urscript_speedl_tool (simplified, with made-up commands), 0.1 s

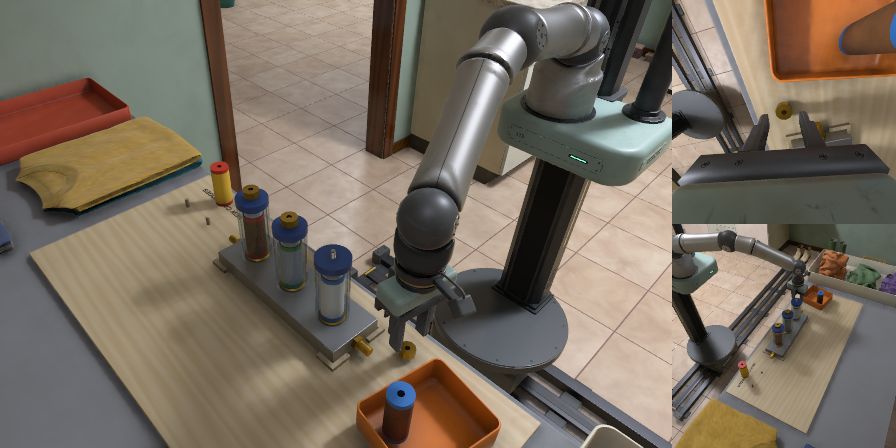R 120 629 517, 0 100 0, -82 0 -57, 42. Base. Camera 688, 1 63 78, 100 -1 0

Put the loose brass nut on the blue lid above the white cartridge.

speedl(in_tool([0.000, 0.000, 0.000, 0.00, 0.00, 0.00]), a=5)
rq_move(158)
set_base([0.000, 0.000, 0.00])
